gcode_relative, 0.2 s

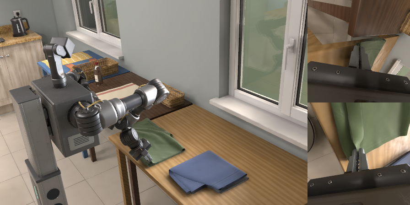R 395 -154 795, 49 0 -87, 87 0 49, 4. L 465 265 793, 70 0 -71, 71 -1 70, 3. Base. Camera -336 -1460 1836, 47 77 -43, 83 -55 -8

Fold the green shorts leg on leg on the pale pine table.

T1 G91 G1 X0.0 Y0.0 Z0.0 A0.0 B0.0 C0.0 S14.9
T2 G91 G1 X0.0 Y0.2 Z-0.5 A0.0 B0.0 C0.0 S15.1
